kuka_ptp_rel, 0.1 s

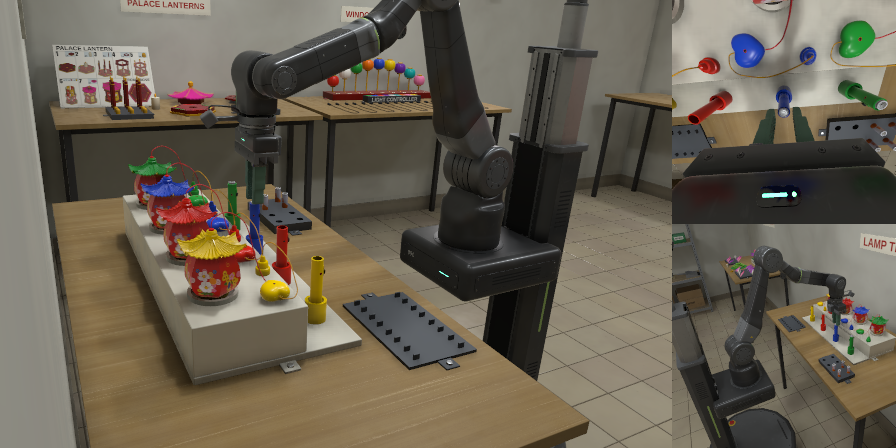R joints -6 35 74 0 69 7, 600 -11 131, 2 0 -100, -2 -100 0, 24. Torso joints 365. Base. Camera 977 972 460, -46 -82 -34, -88 48 5

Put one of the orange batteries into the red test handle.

PTP_REL {A1 0.07, A2 -0.37, A3 -0.14, A4 0.00, A5 0.51, A6 -0.07}
